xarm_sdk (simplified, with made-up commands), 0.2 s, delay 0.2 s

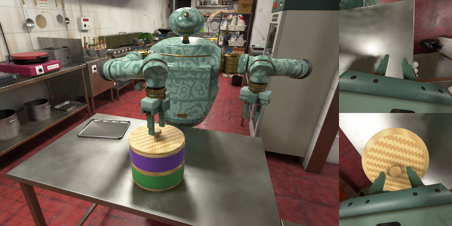R 569 -70 207, 0 1 -100, -93 38 1, 58. L 386 300 187, -1 0 -100, 49 87 -1, 36. Base. Camera 1191 44 554, -90 -10 -42, -12 99 1
right.set_servo_cartesian([568.7, -70.2, 206.6, 179.6, 0.4, -112.1])
right.set_gripper_position(449)
left.set_servo_cartesian([386.2, 299.6, 187.0, -179.4, -0.5, 150.6])
left.set_gripper_position(275)
base.move(0.0, 0.0, 0.0)

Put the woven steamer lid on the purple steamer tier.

right.set_servo_cartesian([524.5, -124.7, 237.6, 179.6, 0.4, -112.2])
left.set_servo_cartesian([385.7, 299.5, 187.3, -179.4, -0.5, 150.6])
